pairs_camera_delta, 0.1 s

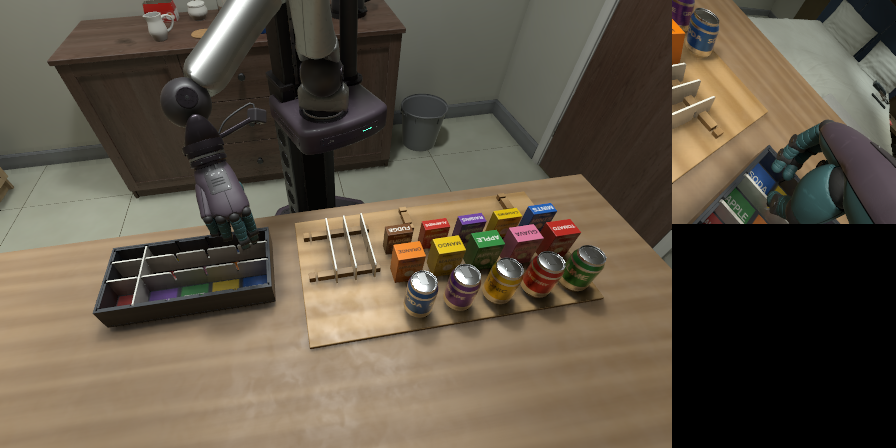R -164 17 663, 5 69 73, 43 64 -63, 18, tips 14 30 124, 24 64 126, 7 63 126, -10 40 66, -21 39 59. Base. Camera 623, -3 -67 -74

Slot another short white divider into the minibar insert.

position x=+39 y=-3 z=+3 rotation rx=-0.2 ry=-15.2 rz=-16.6 grip=+1 thumb thumb_x=+0 thumb_y=+0 thumb_z=+0 index index_x=+0 index_y=+0 index_z=+0 middle middle_x=+0 middle_y=+1 middle_z=+0 ring ring_x=+0 ring_y=+1 ring_z=-1 little little_x=+0 little_y=+0 little_z=-1 | base forward=+0 left=+0 turn_left=+0.0
